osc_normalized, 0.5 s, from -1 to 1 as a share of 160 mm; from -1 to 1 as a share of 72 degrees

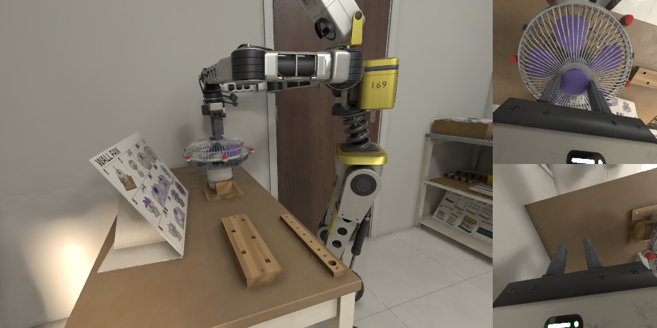R 598 -87 198, -1 0 -100, -56 83 0, 32. L 493 192 230, 1 0 -100, -57 82 -1, 49. Base. Camera 101 1026 371, 30 -91 -28, -95 -30 -6

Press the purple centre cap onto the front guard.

[0.000, 0.000, 0.000, 0.000, 0.000, 0.000, 0.41, -0.001, -0.001, 0.090, 0.000, 0.000, 0.000, 0.28, 0.000, 0.000, 0.000]
